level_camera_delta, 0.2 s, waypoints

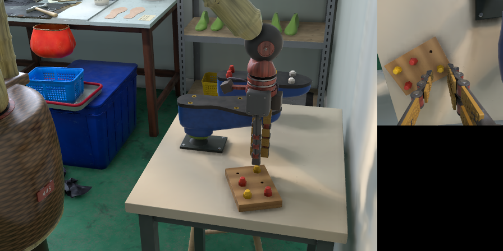R 151 623 998, 0 100 0, 31 0 95, 29. Camera 697, -1 48 88, 100 3 0

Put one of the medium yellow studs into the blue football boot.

R499519501500500500500
